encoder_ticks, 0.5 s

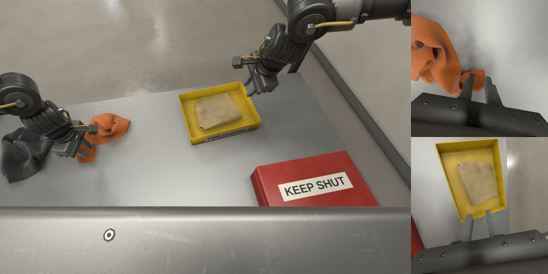R joints 104 26 -112 109 -59 -8 64, 556 -142 212, 28 17 -95, 91 26 31, 29. L joints 91 61 -122 115 -62 -15 46, 396 427 64, 1 4 -100, -100 8 -1, 24. Torso joints 796. Base. Head 0 61. Camera 115 1 674, 48 0 -87, 0 -100 0
3227,2349,778,3285,1372,1961,2777,29,3079,2746,654,3355,1345,1881,2569,24,796,0,0,2048,2049,2742

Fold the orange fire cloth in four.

3227,2349,778,3284,1372,1961,2776,29,3081,2749,650,3354,1348,1884,2319,28,796,0,0,2048,2048,2742
